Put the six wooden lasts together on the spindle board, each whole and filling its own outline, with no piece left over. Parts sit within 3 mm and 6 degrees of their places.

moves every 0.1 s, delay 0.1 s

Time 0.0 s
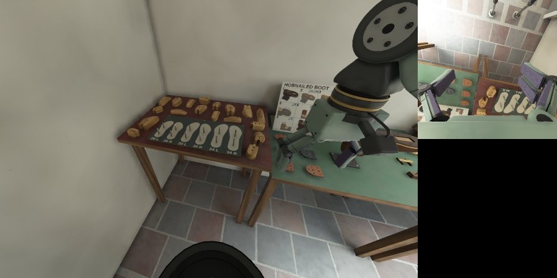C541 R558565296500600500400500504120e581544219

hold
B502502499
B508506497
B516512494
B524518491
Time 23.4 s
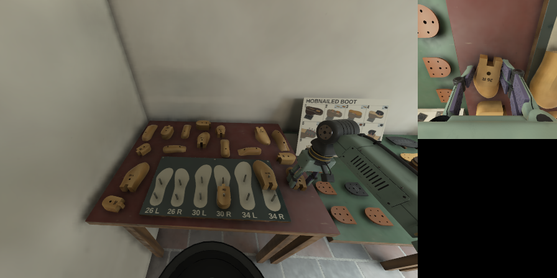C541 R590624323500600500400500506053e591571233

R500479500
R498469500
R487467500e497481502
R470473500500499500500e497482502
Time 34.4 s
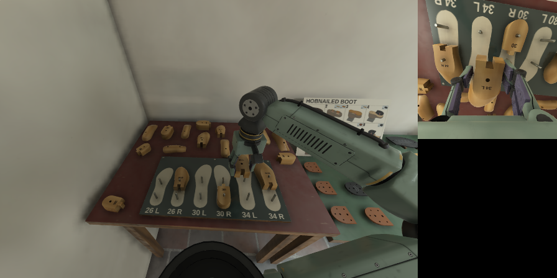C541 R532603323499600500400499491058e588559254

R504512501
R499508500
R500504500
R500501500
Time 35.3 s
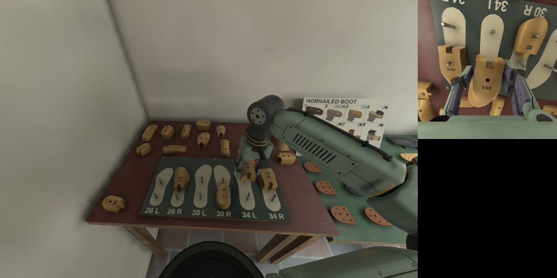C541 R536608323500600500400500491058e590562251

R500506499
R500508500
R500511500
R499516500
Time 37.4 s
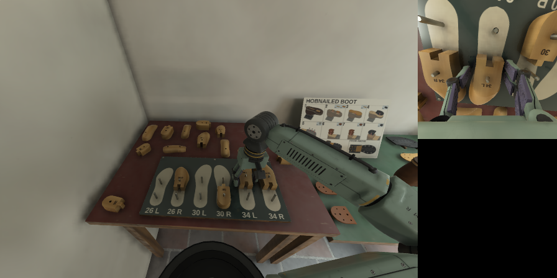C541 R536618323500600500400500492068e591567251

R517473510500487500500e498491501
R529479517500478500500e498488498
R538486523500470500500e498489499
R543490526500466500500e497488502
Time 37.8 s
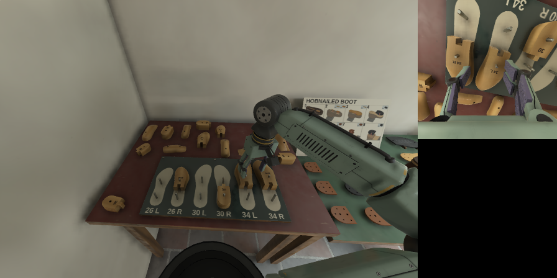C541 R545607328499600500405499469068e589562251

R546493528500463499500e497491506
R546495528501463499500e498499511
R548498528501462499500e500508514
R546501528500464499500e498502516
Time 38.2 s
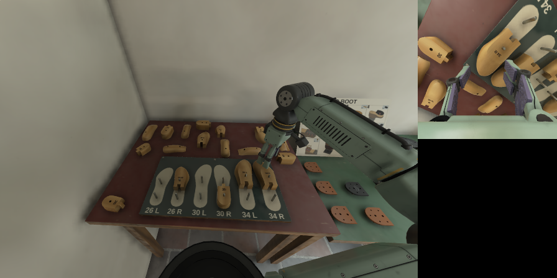C541 R561604338499600500429499430068e589560254

R546504528500464499500e496496516
R543506527501465499500e496500517
R538510523501470499500e497506518
R528514517501478499500
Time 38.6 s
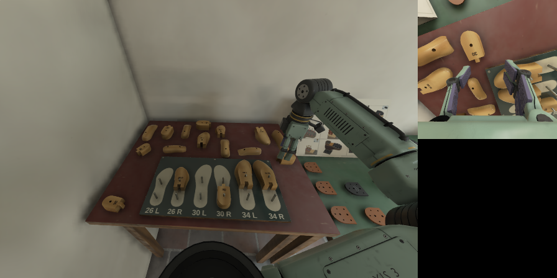C541 R580605349499600499473499404068e588561261

R516514510501487499500
R506513504501494499500
R501510501
R500506500
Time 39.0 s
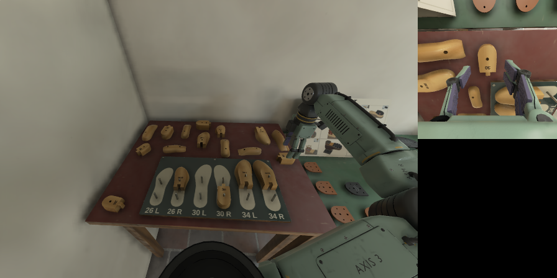C541 R588610354499600500494500400068e587565265

hold
R500501500
hold
hold
R500506500500500500491
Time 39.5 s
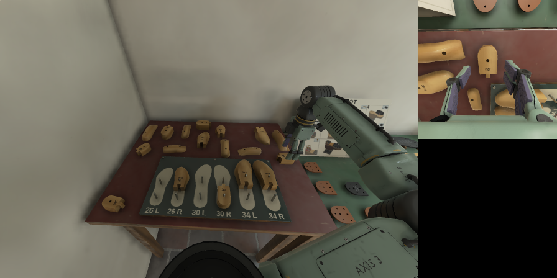C541 R588612354500600500494500400068e587565265

R499513500
R500521500
R500524500e502509499
R500521500
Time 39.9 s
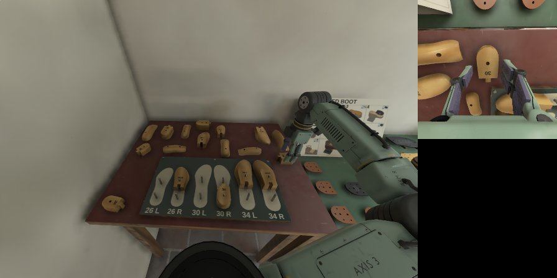C541 R588618354500600500494500400059e588568265

R500515500
R500508500
hold
hold
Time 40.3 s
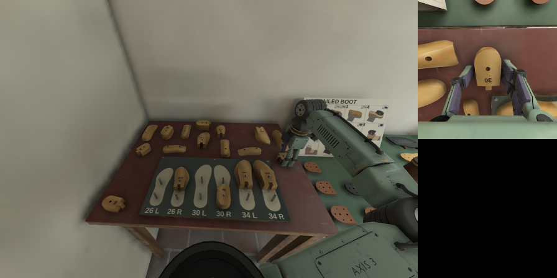C541 R588624354500600500494500400059e589571264

hold
R500500500
R500500500500500500460
R500500500500500500460
R500500500500500500460
R500500500500500500460
R500500500500500500460
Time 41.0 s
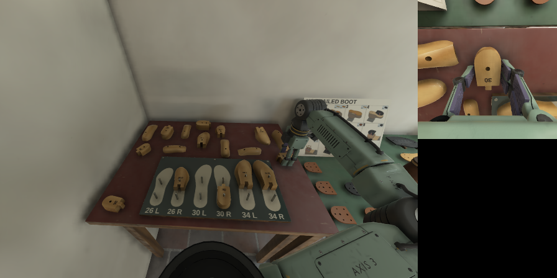C541 R588624354500600500494500400048e589571264

R500500500500500500490
R500500500500500500490
R500500500500500500490
R500496500
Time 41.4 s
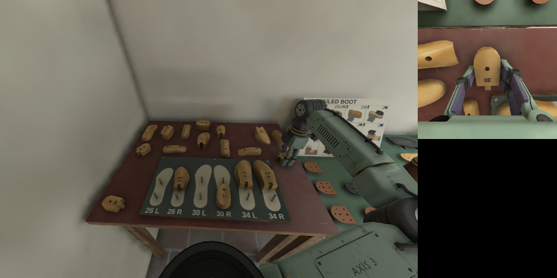C541 R588624354500600500494500400047e589571264

R500489500
R499478499500501500500
R497469499500502500500e497483501
R486467494500507500500e498481497
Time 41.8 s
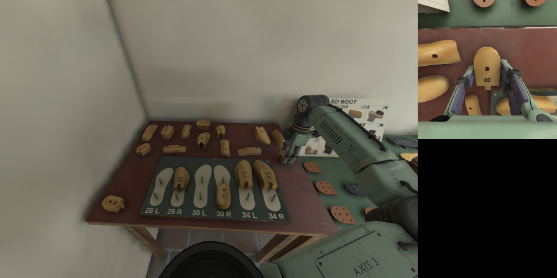C541 R588617354500600500493500400047e588569264

R470474486499514500500e499482490
R455481479499521500500e501486483
R446485474500526500500e500485483
R442488472500528501500e499483484
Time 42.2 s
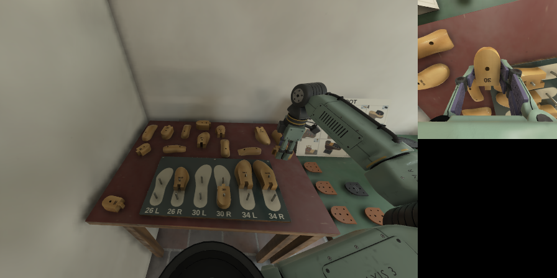C541 R574607348501600500472501404047e588562260

R439490471499529501500e498482487
R439491472499529501500e496481492
R440493472499529501500e494480495
R440494472500530501500e493479497
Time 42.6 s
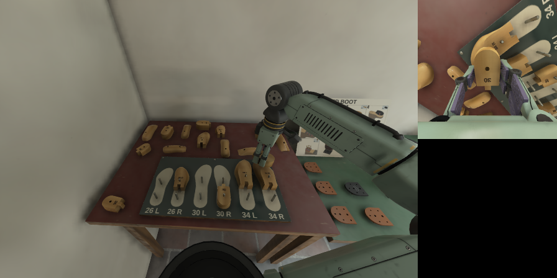C541 R550603336501600500436501424047e587554255

R439495471500530501500e495489505
R439496472500529501500e495491510
R440498472499529502500e495497518
R439499472499529502500e495503528
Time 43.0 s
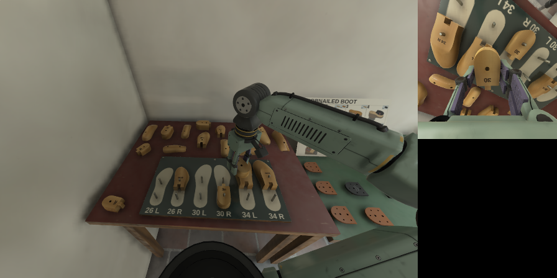C541 R525601324501600501410502457047e584548256

R438501471500530501500e491500534
R443505473500528501500e488499536
R450508477500524501500e487503538
R464512484499517502500e491510533
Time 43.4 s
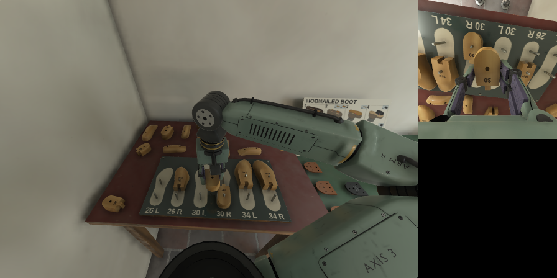C541 R501602313501600501400501496047e581547268

R481514492499509501500e497510520
R493513496e500507508
R498508499
R500504500
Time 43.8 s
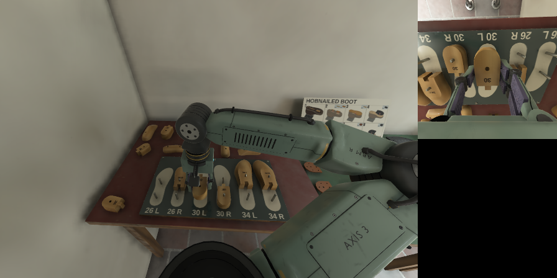C541 R494607309500600500400500507047e578549278

R500502500
hold
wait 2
R500501500
R500503500
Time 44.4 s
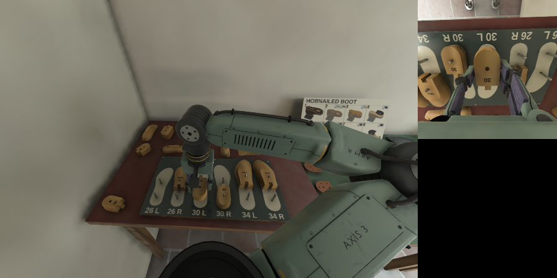C541 R494608309500600500400500507047e578550278

R500505500
R500507500
R500509499
R500511499
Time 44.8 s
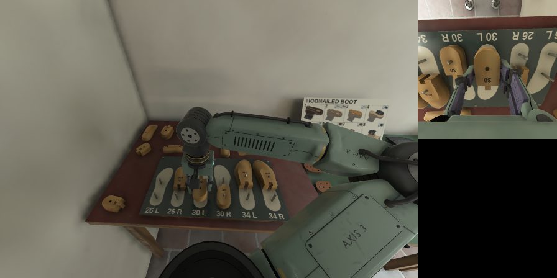C541 R494610310500600500400500507047e578551278

R500515500
R500518500
R500517500
R500513500
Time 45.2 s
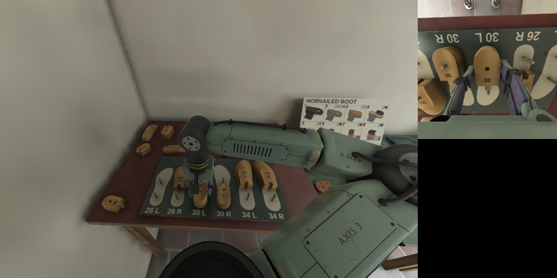C541 R494617309500600500400500507047e579554279

R500508500
R500504500
hold
hold
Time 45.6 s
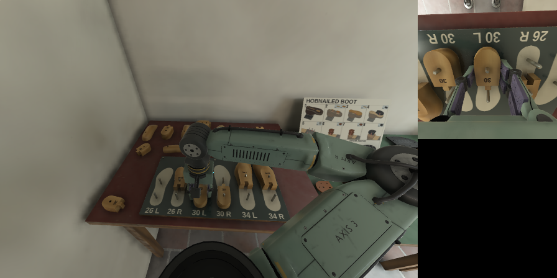C541 R494620309500600500400500507047e579555280

R500500500500500500510
hold
hold
hold
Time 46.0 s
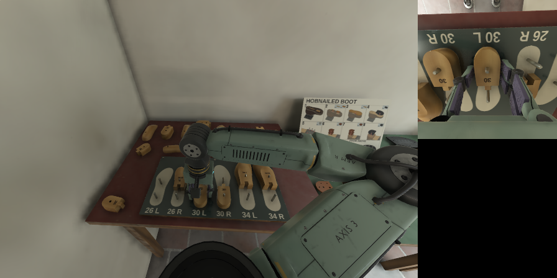C541 R494620309500600500400500507056e579555280

hold
hold
R500493500500500500506
R500485500e499491496
R498476504
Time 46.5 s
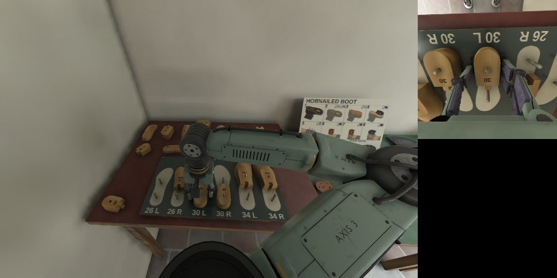C541 R494620309500600500400500507058e579555280

R494473511500501500500
R485477526
R478482542500501500500e476498538
R472488553500502500500e470508549
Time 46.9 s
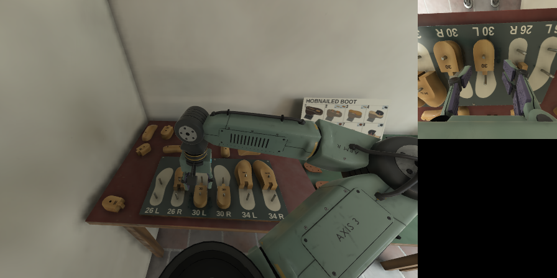C541 R490609317500600500400500508063e573550287

R469491558e465506548
R468494559500502500500e461500543
R469495559501502500500e460498537
R469497559501502500500e458500535
